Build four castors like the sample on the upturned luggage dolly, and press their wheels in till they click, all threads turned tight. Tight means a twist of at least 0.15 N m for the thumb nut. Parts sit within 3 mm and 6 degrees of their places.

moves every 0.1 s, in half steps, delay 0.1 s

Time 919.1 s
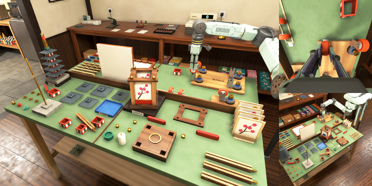C534 R586629512500600500547500588020e673582497

R500524500
R500522500
R500522500500498500500
R500522500
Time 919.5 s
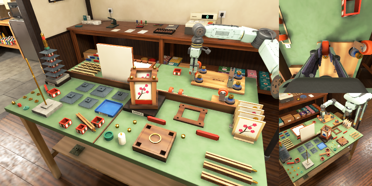C534 R586634512500600500547500588020e674585498

R500522500
R502526500
R502532500
R502534500
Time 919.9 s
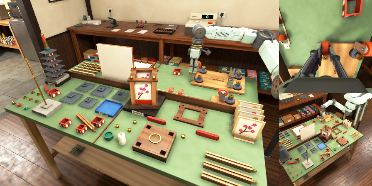C534 R586635512499600500546500589020e674587498

R502536500
R502534500
R502522500e506502499
R504510499
R504500499
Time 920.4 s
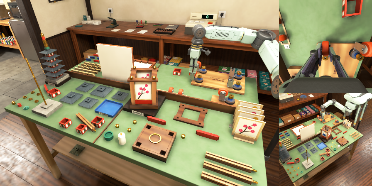C534 R586635512499600500546500589020e674586498

R504494499
R502492498
hold
hold
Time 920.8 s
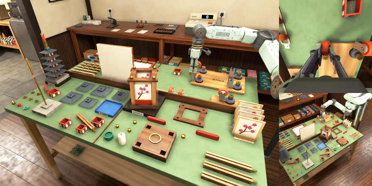C534 R586635512499600500546500589020e675586498

R502494500498500498540
R502494500498500498540
R500494500500500498540
R498500500500500498538
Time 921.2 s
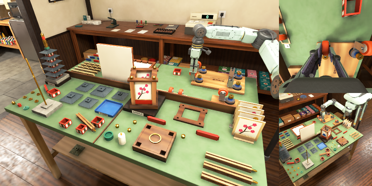C534 R586634512499600500546500589022e675586498

R500502500
hold
hold
hold
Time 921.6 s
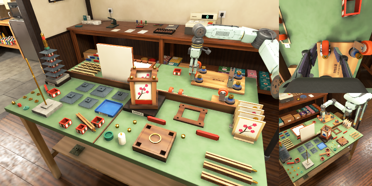C534 R586634512500600500546500589057e674585498

hold
hold
R500490500
R500470500
R492452499500494500500e487476494
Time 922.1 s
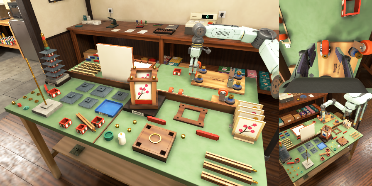C534 R586632512500600500546500589062e674585498

R480442497500486500500e475470493
R460454497500472500500
R435476491500452498500
R417500485500436498500
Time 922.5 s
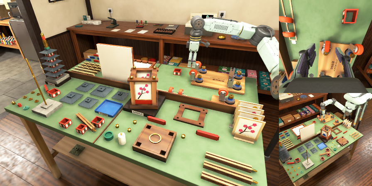C534 R580622512500600500533500594062e669581497

R412514476500428500500e417514503
R420520467500428500500e428512498
R425520458502428500500
R432522449502426500500
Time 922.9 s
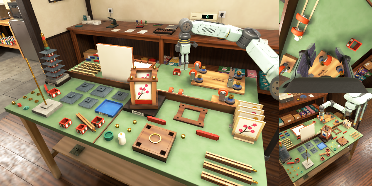C534 R563625506501600500483500598062e652583497

R437522441500426502500
R443522432500426502500e448516493
R450522425500426502500e453514492
R460526424500432500500e461512491
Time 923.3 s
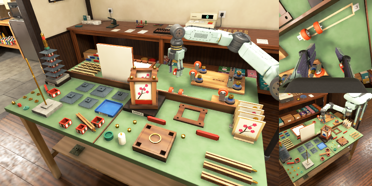C534 R550629493501600501435500576062e639588496

R469536427500440500500
R481540447500458500500
R490538470500478502500
R498530488500492502500
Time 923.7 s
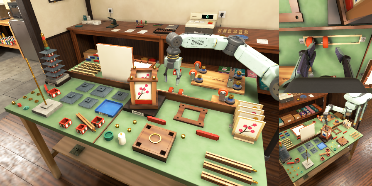C534 R544637480501600501411500546062e632591495

R500514498
R500504500498500500500
hold
hold
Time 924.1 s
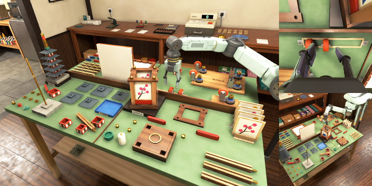C534 R544639479500600501410500545062e632594495

hold
R500516500500500500472
R498534502
R498538502
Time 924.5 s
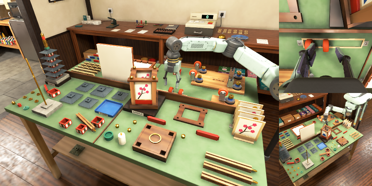C534 R544642479500600500410500544060e632595496

R500528500e502508502
R502514500
R500504500
R500502500
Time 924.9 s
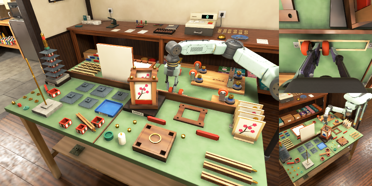C534 R544646480500600500410500545034e632597496

hold
R500500500500500500478
hold
hold
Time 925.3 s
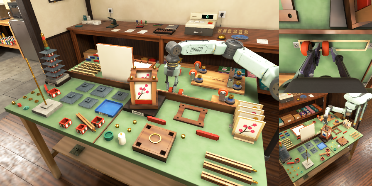C534 R544647480500600500410500545031e632597496

hold
hold
hold
hold
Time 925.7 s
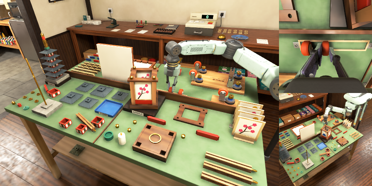C534 R544647479500600500410500545021e632597496

hold
R500496500
R500478500
R500454500
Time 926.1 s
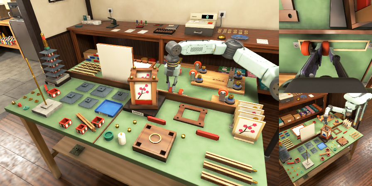C534 R544646480500600500410500545020e632597496

R500424500e495458489
R504406503500502500500
R517406506500512500500
R539422513500526500500
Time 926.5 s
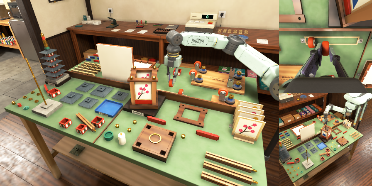C534 R544633480500600500411500545020e632590494

R565442525500544500500e559464508
R585458531498558500500e583470513
R592466534498564500500e591476512
R588470534500560498500e586476505
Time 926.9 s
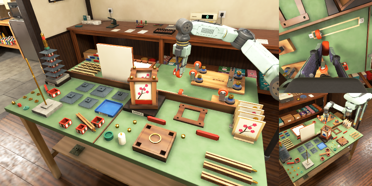C534 R559618485499600500432499573020e643583496

R567478525500546498500e564480501
R548484519498532498500e545486498
R523494509498516498500
hold
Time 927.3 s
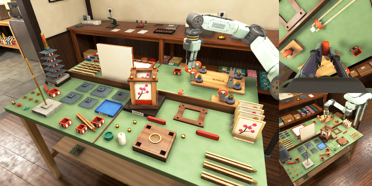C534 R572614490500600500456500590020e658579496

R500500500
hold
B500500499
B496502490
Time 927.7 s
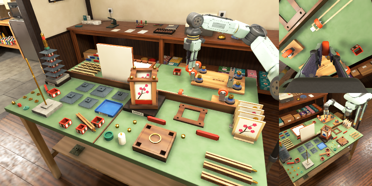C534 R572614490501600500457500590020e658579496

B491507475
B484512457
B480516444
B478518437
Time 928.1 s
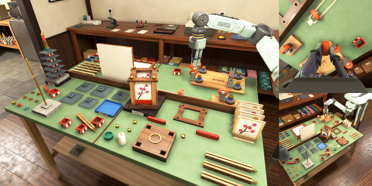C534 R584614497501600500465500593020e667579496

B478517438
B480516443
B484512456
B491507474
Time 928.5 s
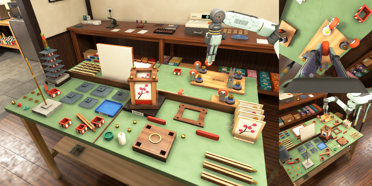C534 R610614508500600500481500598020e692579493

hold
hold
hold
hold
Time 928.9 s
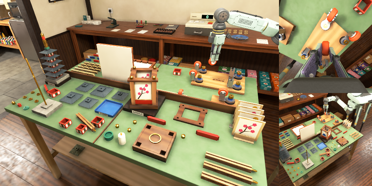C534 R613614510500600500484500599020e698579491

hold
hold
R516502500500512500500
R536504501500524500500
R562506504500540500500
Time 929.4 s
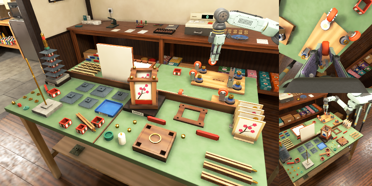C534 R614614510501600500487500599020e699579491

R576506504500550500500e572494471
R586508503500556500500e579492464
R586510503498558500500e578494460
R576518504498552500500
